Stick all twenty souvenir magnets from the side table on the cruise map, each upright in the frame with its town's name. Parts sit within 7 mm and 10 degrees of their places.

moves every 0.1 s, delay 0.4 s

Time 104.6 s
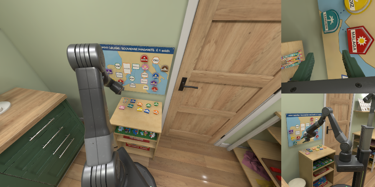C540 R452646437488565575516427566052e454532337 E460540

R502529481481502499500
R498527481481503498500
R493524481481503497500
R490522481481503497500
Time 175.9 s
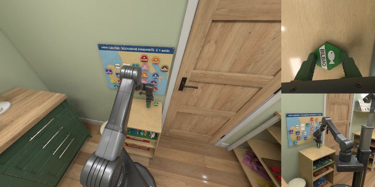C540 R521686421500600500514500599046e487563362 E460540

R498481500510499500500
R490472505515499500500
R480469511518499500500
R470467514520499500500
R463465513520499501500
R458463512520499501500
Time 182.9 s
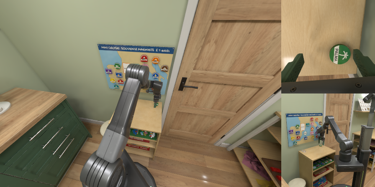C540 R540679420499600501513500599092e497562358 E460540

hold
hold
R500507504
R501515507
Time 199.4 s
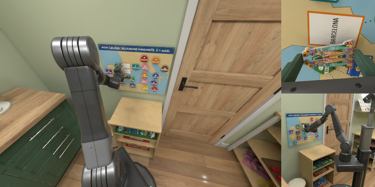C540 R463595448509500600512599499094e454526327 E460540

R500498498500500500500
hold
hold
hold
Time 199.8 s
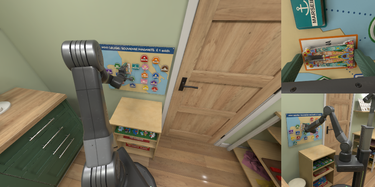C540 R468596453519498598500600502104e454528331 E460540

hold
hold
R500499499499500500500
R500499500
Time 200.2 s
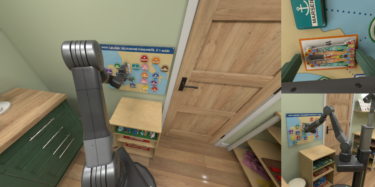C540 R468595453519499598500600501101e454528331 E460540

R500498501499500500500
R500499501
R500499500
R500500500500500500508
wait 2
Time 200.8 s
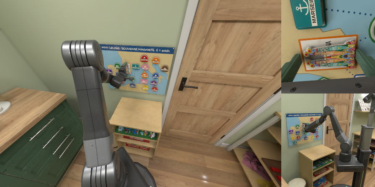C540 R468595454519500598500600500101e454528331 E460540

hold
hold
hold
hold
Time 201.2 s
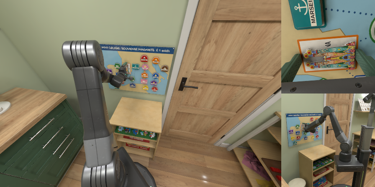C540 R468596455519500598500600500101e454528331 E460540

hold
R498498490501503504500
R495499481502505507500
R483502473502504506500
R473507470501503503500
R463511468
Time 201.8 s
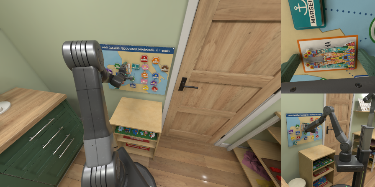C540 R468596453520500598498600500109e453528330 E460540

R458513468
R455514468500499498500
R454514468499498497500
R454514469499498497500
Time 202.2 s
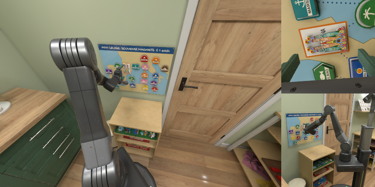C540 R457599441525500597492600502109e448526325 E460540

R456513471499497496500
R461512475499497497500
R469510479499497497500
R483505488
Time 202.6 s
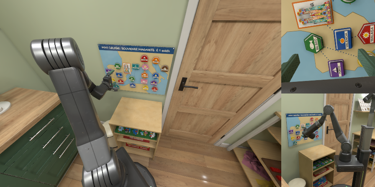C540 R438605428523500597496600501109e438526322 E460540

R495501496
hold
R501499499
hold
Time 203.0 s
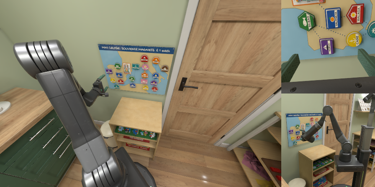C540 R425609420519501598500600499109e432527320 E460540

hold
R501499499
hold
hold
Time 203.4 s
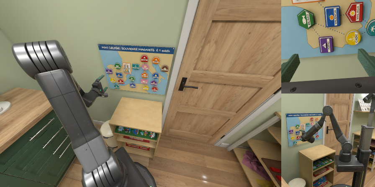C540 R425609420519501598500600499109e431527320 E460540

R501499499
hold
hold
hold
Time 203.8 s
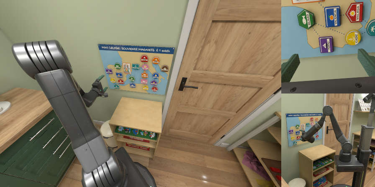C540 R425609420519501598500600499109e431527320 E460540

done
